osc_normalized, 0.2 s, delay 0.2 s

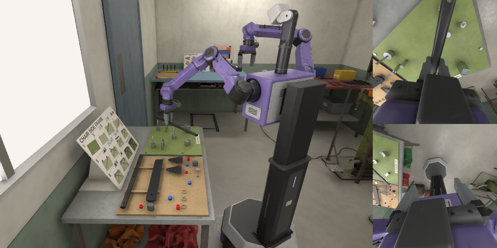R 357 -37 464, 0 0 -100, 0 -100 0, 94. L 472 470 121, 0 0 -100, 28 -96 0, 21. Base. Camera -743 992 702, 80 -43 -41, -47 -88 1

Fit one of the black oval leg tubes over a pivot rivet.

[0.000, 0.000, 0.000, 0.000, 0.000, 0.000, -1.00, 0.000, -0.002, 0.000, -0.001, 0.008, 0.000, 1.00, 0.000, 0.000, 0.000]
